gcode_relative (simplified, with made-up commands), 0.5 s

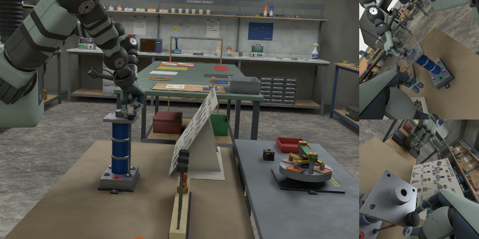R 394 -38 237, -1 0 -100, 66 75 -1, 18, tips 13 18 105, 13 61 105, 6 37 56, -8 35 49. L 407 225 251, 0 0 -100, 0 100 0, 52, tips 12 -7 105, 20 -71 105, 5 -71 105, -9 -34 55. Base. Camera 263 -1320 502, 21 95 -21, 98 -21 4

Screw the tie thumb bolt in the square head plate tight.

T1 G91 G1 X0.5 Y-0.3 Z0.3 A-0.1 B0.0 C56.4 S18.2
T1 M100 (middle) 0.0 -0.3 3.7
T1 M100 (ring) 0.0 -0.6 3.6
T2 G91 G1 X-0.2 Y-0.4 Z0.2 A0.0 B0.0 C0.0 S52.0
